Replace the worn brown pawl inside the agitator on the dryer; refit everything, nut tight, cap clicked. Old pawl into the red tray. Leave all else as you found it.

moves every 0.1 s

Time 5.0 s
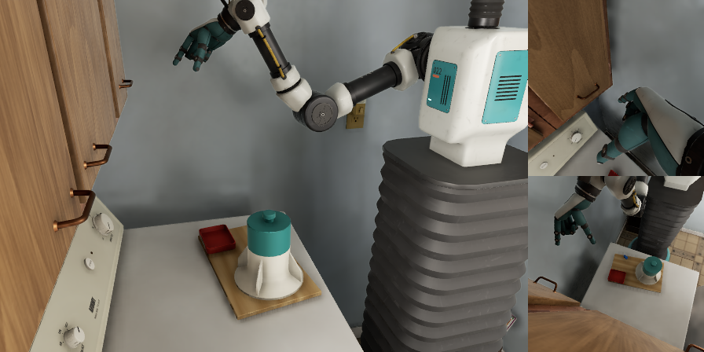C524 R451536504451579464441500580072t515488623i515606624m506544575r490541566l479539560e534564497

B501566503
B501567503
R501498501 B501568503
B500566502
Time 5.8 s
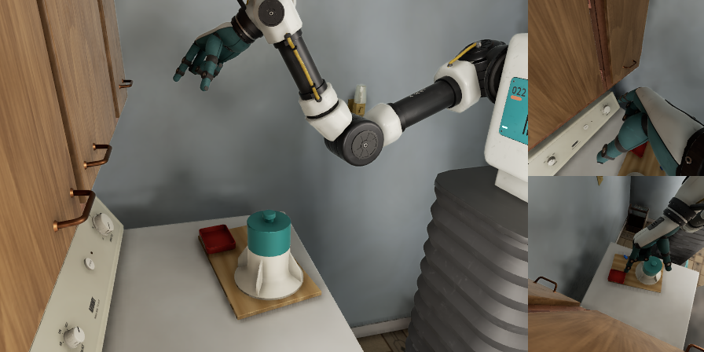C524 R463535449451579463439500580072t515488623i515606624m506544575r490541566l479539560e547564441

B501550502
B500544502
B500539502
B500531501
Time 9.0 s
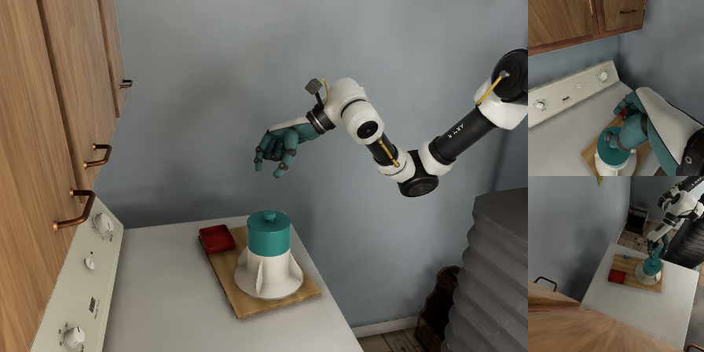C524 R503585450459579455425500567022t515521624i516572625m506544573r490541565l479539559e598598484

R518531514500497500500r500500501
R513527509500497500500
R508520504
R503510501
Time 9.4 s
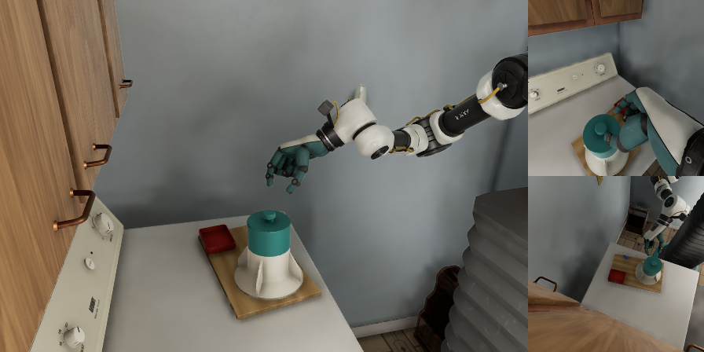C524 R510596455461579453423500564026t515519624i515575625m506544574r490541566l478539560e612582505

hold
R498500498
hold
R499499498
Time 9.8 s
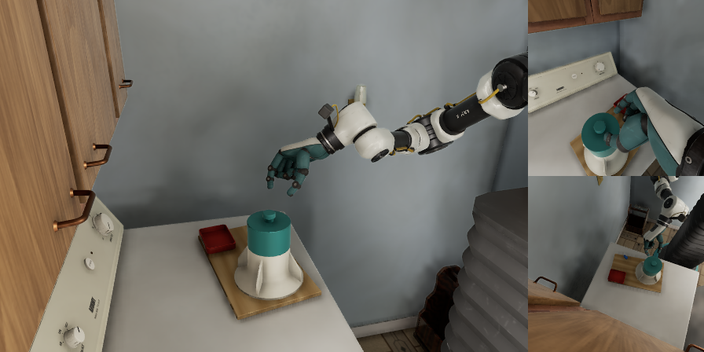C524 R510597455461579453423500564026t515519624i515575625m506544574r490541566l478539560e612582506

hold
hold
R500498497
R499498496
R499498496
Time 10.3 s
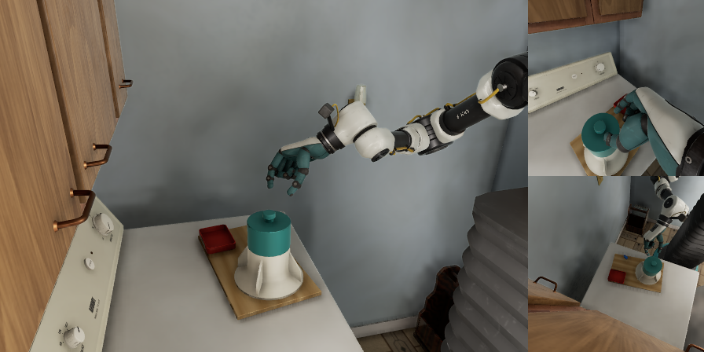C524 R510597455461579453423500564026t515519624i515575625m506544574r490541566l478539560e612582505

hold
hold
R496506495
R493513492
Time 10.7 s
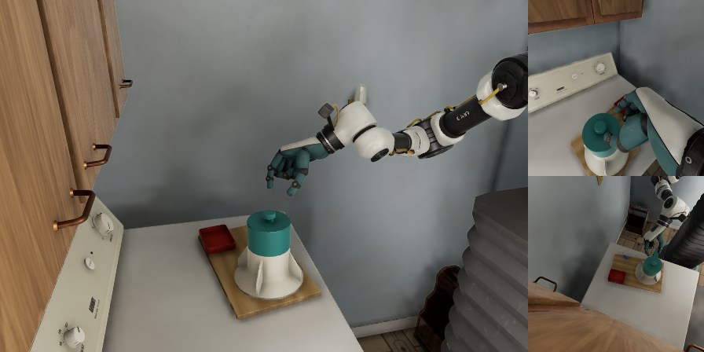C524 R509597455461579453423500564026t515519624i515575625m506544574r490541566l478539560e612586502

R491518489
R491519489
R492518490500500500500
R493515491
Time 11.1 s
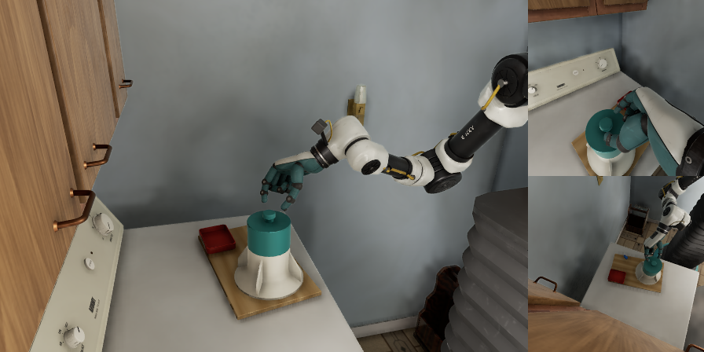C524 R506605451461579453423500564026t515519624i515575625m506544574r490541566l478539560e612601485

R494513491
R494511492
R495508493
R497505495
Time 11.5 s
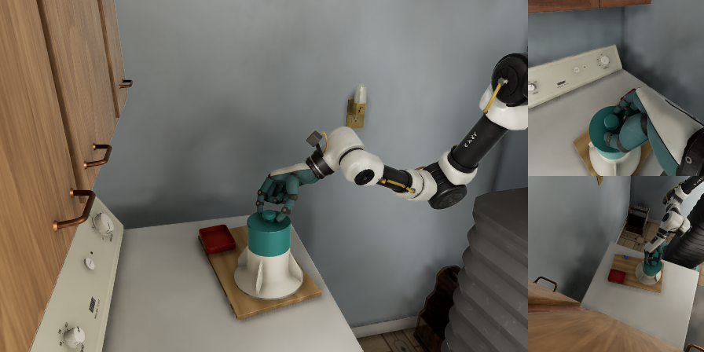C524 R503610448461579453423500564026t515519624i515575625m506544574r490541566l478539560e612606476

hold
hold
hold
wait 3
R501499500
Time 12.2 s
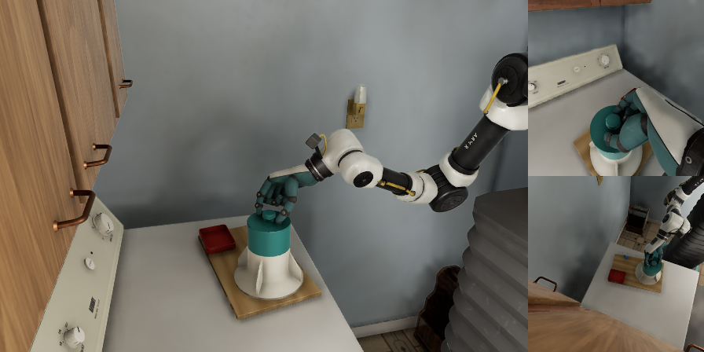C524 R503611448461579453423500564026t515519624i515575625m506544574r490541566l478539560e612607475

hold
hold
hold
Rt500505500i500496500
hold
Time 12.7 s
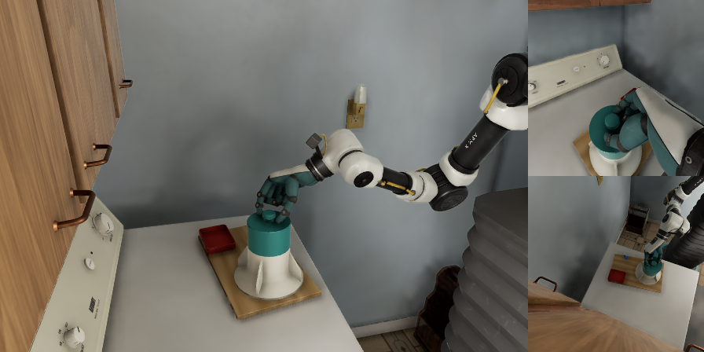C524 R503611448461579453423500564025t515520624i515575625m506544574r490541566l478539560e612607475

Rt500505500
Rt500504500i500497500
Ri500497500
Rt500503500i500497500
Rt500503500i500497500
Rt500499500i499497500
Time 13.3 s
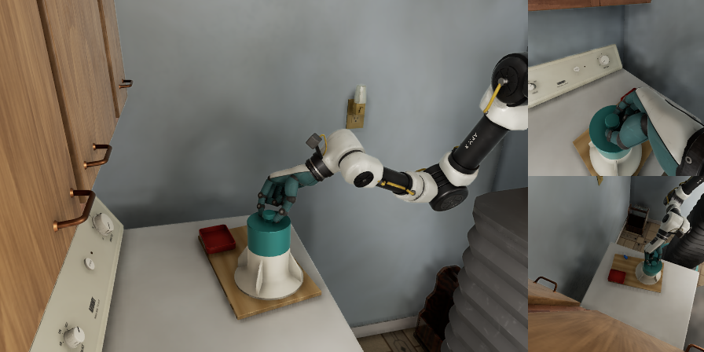C524 R503611448461579453423500564016t515526624i516569625m506544574r490541566l478539560e612607475

Ri499497500
Ri500499500
Rt501507499i501495499m500500499r500500499l500500499
Rt501514497i502489497m500500497r500500497l501500497
Rt501518495i502484495
Rm500500497r500500497l501501497
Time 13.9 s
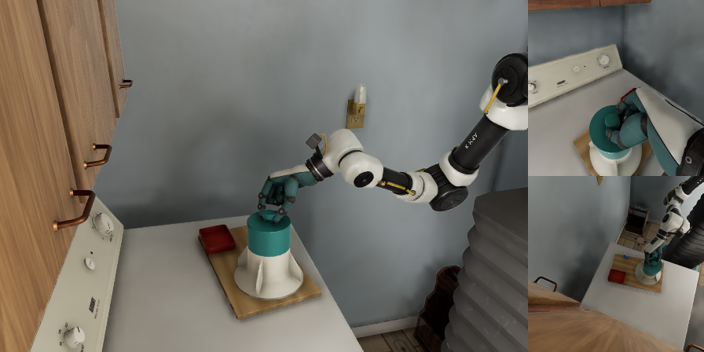C524 R503611448461579453423500564012t515528624i516566625m506544571r490540563l479539557e612607475

Rm500500497r500500497l501500497
Rm500500497l501500498
Rm500500497r500500497l500500498
Rm500500497r500500497l500500498
R500498499
R500496499m500500497r499501497l500501498
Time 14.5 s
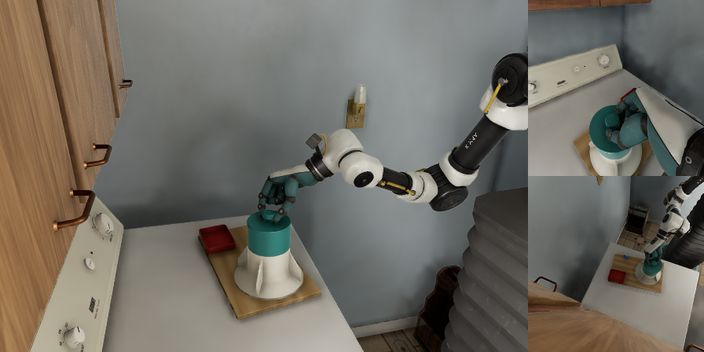C524 R503611448461579453423500564012t515528624i516566625m506544566r491540559l479539553e612607475

R500495499
R500494499
R500494499t502517496m500501498r500501499l500501499
hold
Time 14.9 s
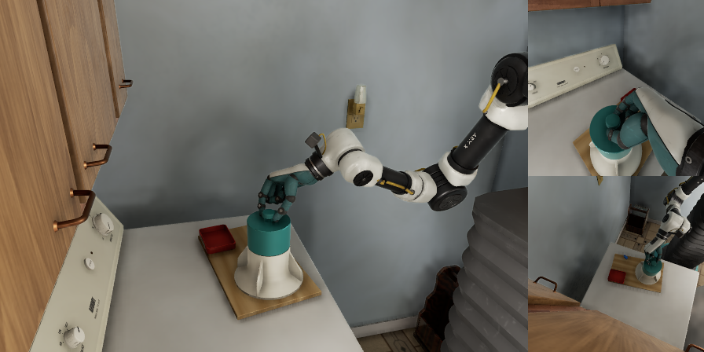C524 R503610448461579453423500564013t514528624i515566625m506544563r490541557l478541552e612607475

hold
Rr500501499
hold
R501497499
R501488499
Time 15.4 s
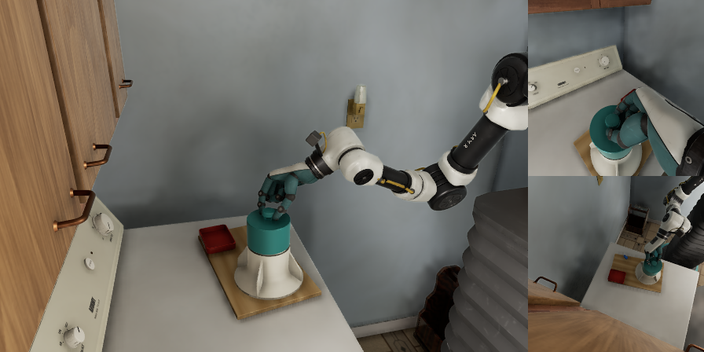C524 R503609448461579453423500564013t515528624i515566625m506545563r490542556l478541551e612606476

R500476498
R500461498
R500454498
R498455496500499500500
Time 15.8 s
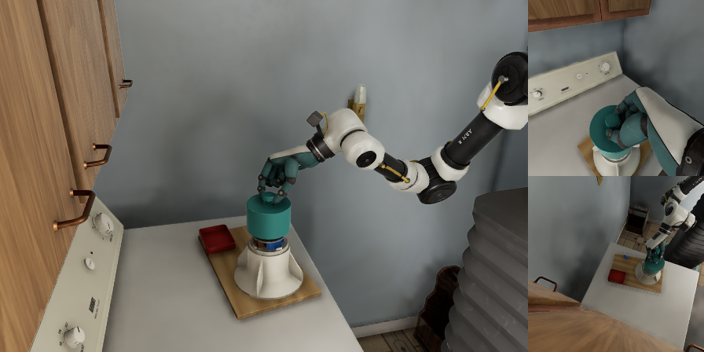C524 R503599448461579453423500564013t515528624i515566625m506545563r490542556l478541551e605603479

R495463493500498499500
R490476488
R486488483500498500500
R481504476500497500500
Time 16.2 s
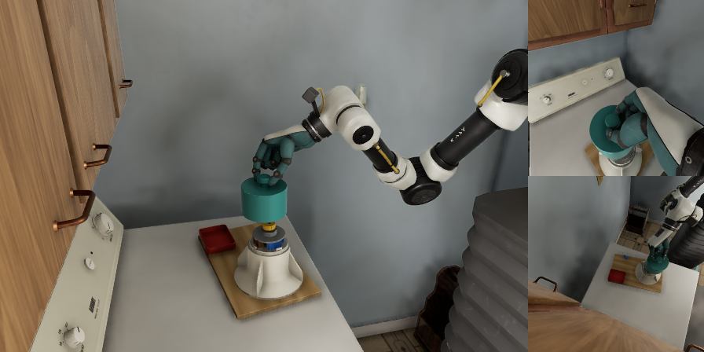C524 R500587444462579452422501562013t515528624i515566625m506545563r490542556l478541551e595603472

R477514470500496500500
R475525467501495500500
R474531467501494501500
R475537468500494501500
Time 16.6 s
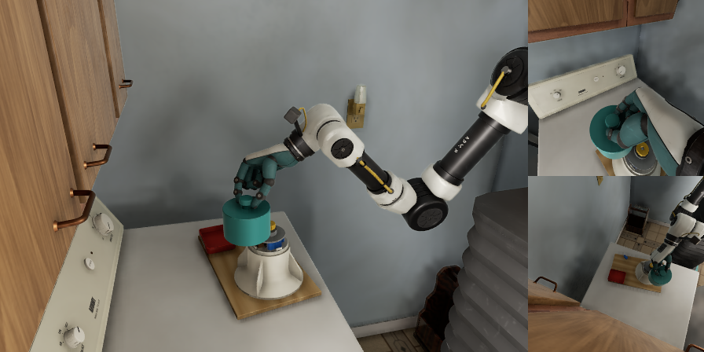C524 R490596432466580450417500556013t515528624i515566625m506545563r490542556l478541551e591607451

R476538470500494500500
R477540472500494500500
R477541473500494501500
R479543474500494501500
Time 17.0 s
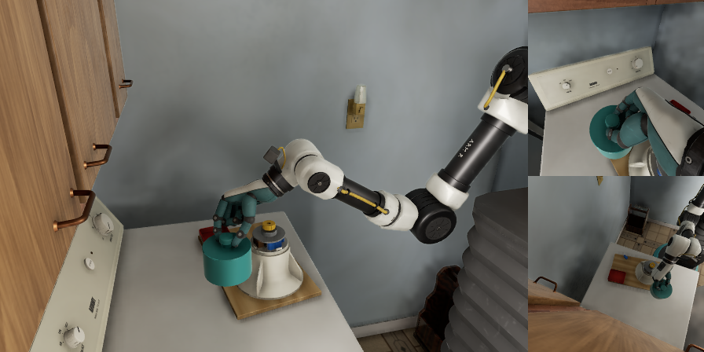C524 R481610422470580447413501550013t515528624i515566625m506545563r490542556l478541551e590607439

R480543475500495501500
R483542478500496500500
R487539483500497500500
R492530490t503517495r500501500
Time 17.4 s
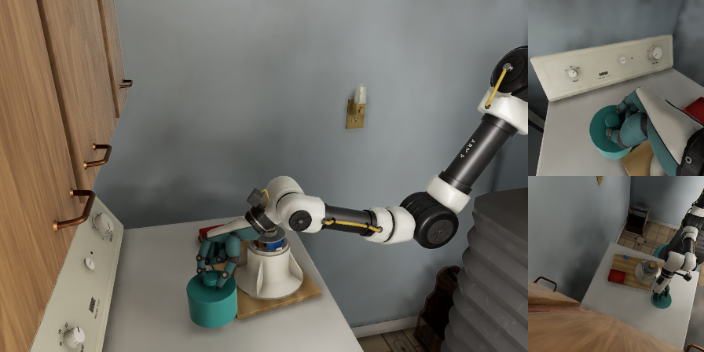C524 R473630411475580445410501543013t515528624i515566625m506545563r490542556l478541551e587606433

R496520495500499501500
R500510498
hold
hold
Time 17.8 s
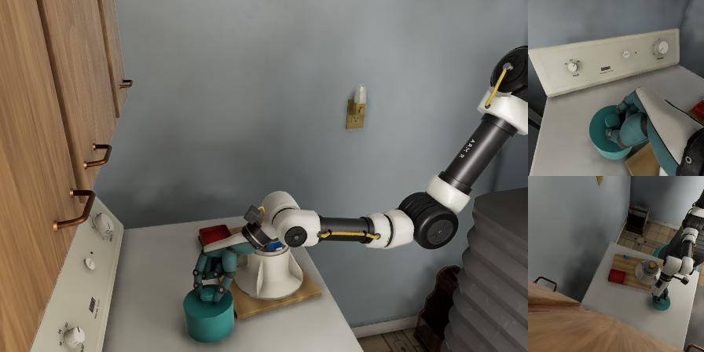C524 R472636410475579445409500542013t515528624i515566625m506545563r490543556l478541551e587606432

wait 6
R501498500
R501500500
R501502501499501501500
R502503500
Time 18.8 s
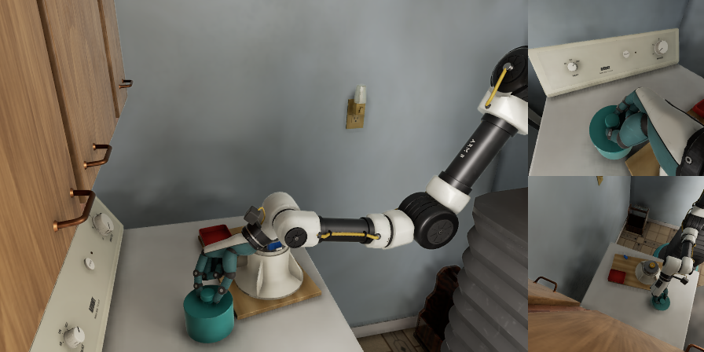C524 R472636410475579445409500542013t515528624i515566625m506545563r490543556l478541551e587606432

R502503500
hold
hold
R501498499
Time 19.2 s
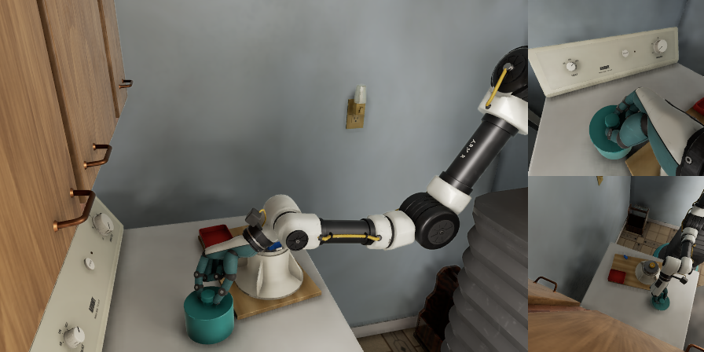C524 R472637411474579444410500543013t516528624i515566625m506545563r490543556l478541551e587606433

hold
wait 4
Rt500509497i501492498
Rt500501500i500499500
Rt500498500i500502500
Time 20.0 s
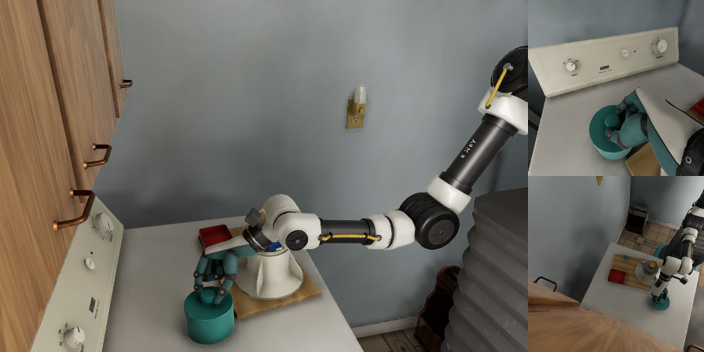C524 R472637411474579444410500543015t516527624i515567625m506545563r490543556l478541551e587606433

Rt500496500i500504500
Rt500491500i500508500m500499502r500499502l500499501
Ri500508500m500499506r500498503l500499503
Ri500504500r500497504
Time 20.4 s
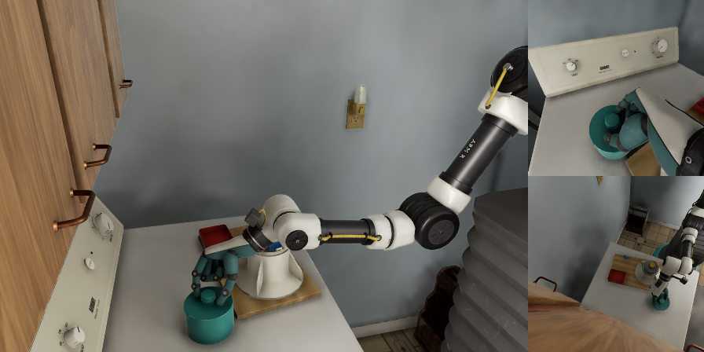C524 R472637411474579444410500543026t516519624i515576625m506544567r490542559l478540553e587606433

Rm500500506r500499506l501499506
Rm500500506r500499505
R501496500t499500500r500500504
Rm500500503l500500502
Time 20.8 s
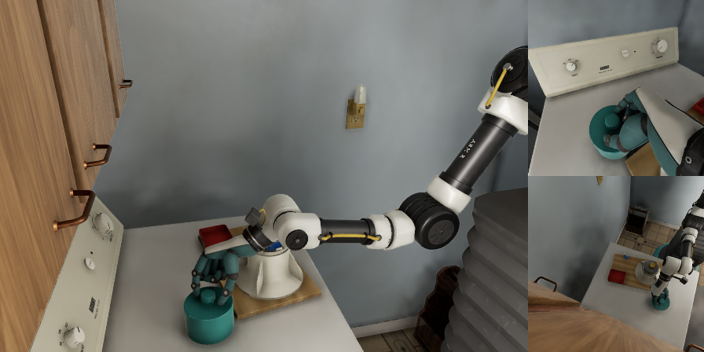C524 R472637411474579444410500543027t515517624i515576625m506544573r490540564l479539558e587606433

R501496499r500500502
hold
R501498499
hold
R501497500
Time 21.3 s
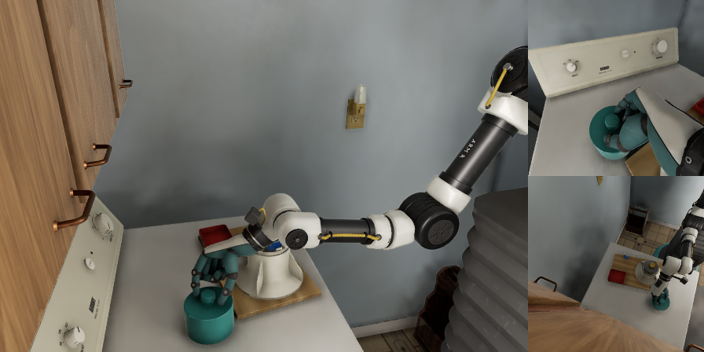C524 R472637411474579444410500543027t515517624i515576625m506544574r490540566l479539559e587606433

R503489502
R504480504501500500500
R508476509503504498500
R512476513505508497500
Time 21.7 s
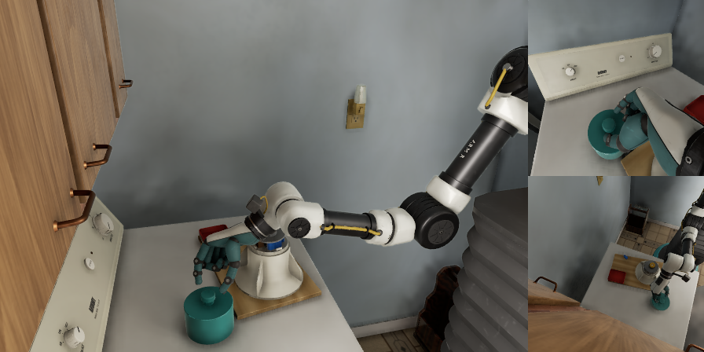C524 R473630414473581447411500546027t515518624i515576625m506544574r490540566l479539559e588606433

R517477516507512496500
R519478518509514495500
R520481518510515493500
R519483518510516492500
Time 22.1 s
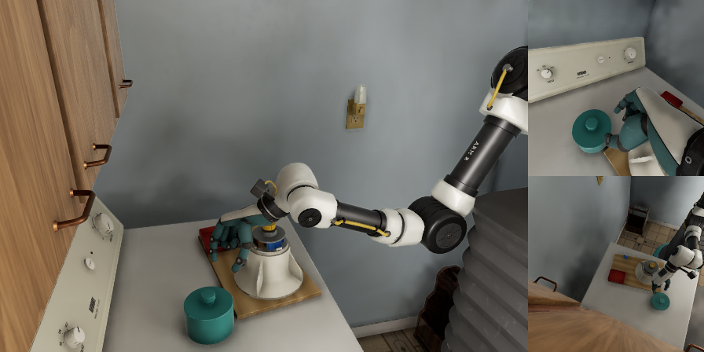C524 R480623422471588463421500562027t515518624i515576625m506544574r490540566l479539559e590607430

R518485517509517492500
R517486516509517491500
R516487516509517490500
R516486516508516490500
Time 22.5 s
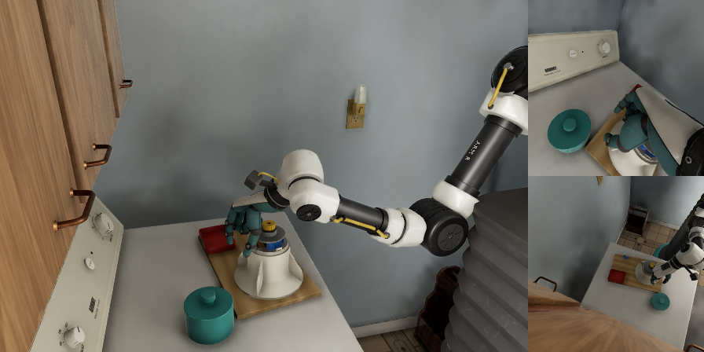C524 R486618428474594478436500577027t515518624i515576625m506544574r490540566l479539559e588605425

R516487517508516490500
R517488517507516489500
R517489518506517489500
R518488519506517489500
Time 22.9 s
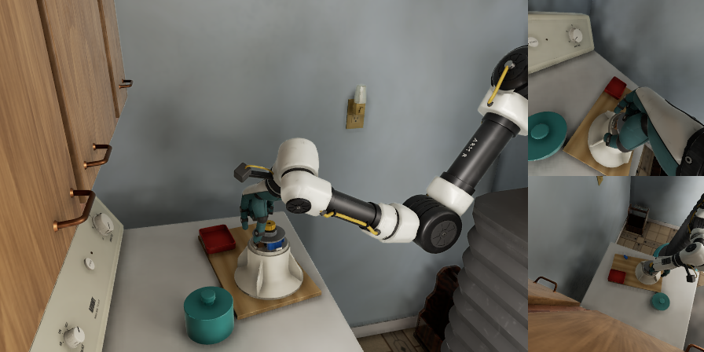C524 R494614437486599493457500591027t515518624i515576625m506544574r490540566l479539559e584602424

R520488521505516489500
R520489522504514489500
R518493520503511491500
R515497517502509494500
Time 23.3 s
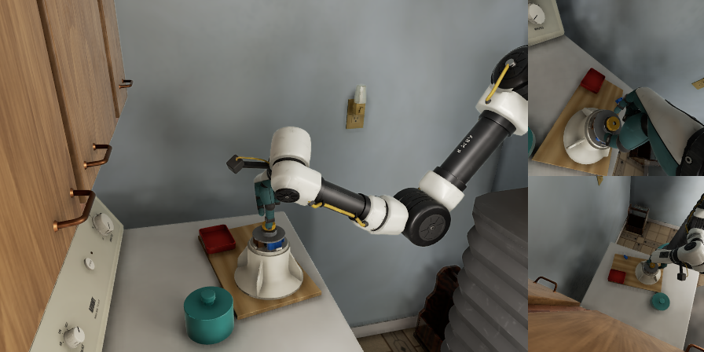C524 R500611445497600499473500596027t515518624i515576625m506544574r490540566l479539559e579600426

R510499510501505497500
hold
hold
hold
R501505499
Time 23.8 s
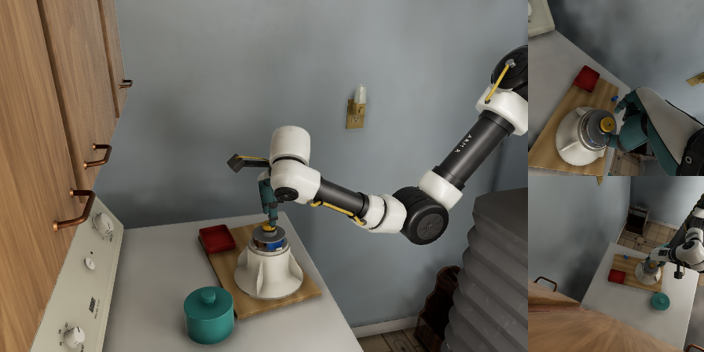C524 R502611448500600500477500597027t515518624i515576625m506544574r490540566l479539559e579600428

R501511499
R502513499500500499500
R501509498
R501504498
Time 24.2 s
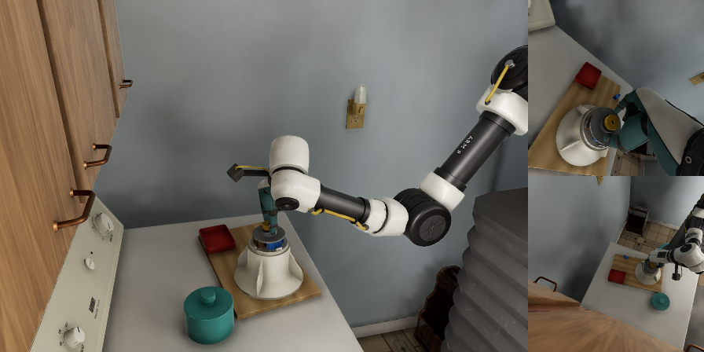C524 R503616447501600500477500597027t515518624i515576625m506544574r490540566l479539559e580601428

hold
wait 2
Rt500505500i500496501
hold
Rt500505500i500496500
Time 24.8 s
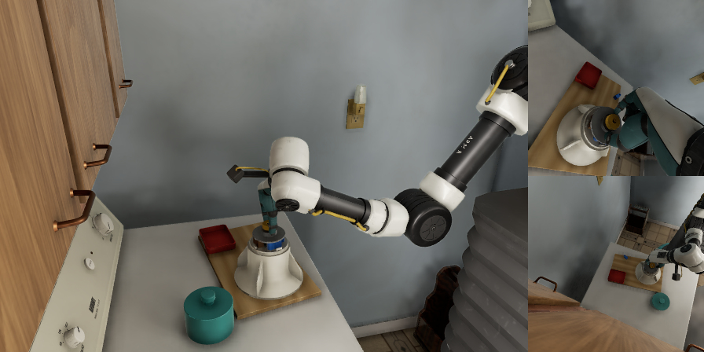C524 R503616447501600500477500597023t515521625i515573626m506544574r490540566l479539559e581601428

Rt500505500i500493500
Rt500504500
Rt500504500i500494500
Rt500505500i500499500
